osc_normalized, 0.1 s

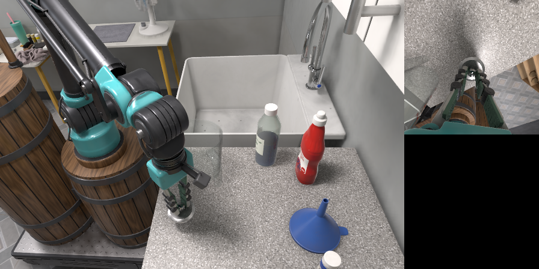R 601 -415 398, 0 0 -100, -69 -72 0, 19. Camera 724 -779 961, -11 73 -68, 99 8 -7

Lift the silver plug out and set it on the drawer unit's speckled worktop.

[-0.006, 0.003, -0.042, 0.000, 0.000, 0.000, 1.00]
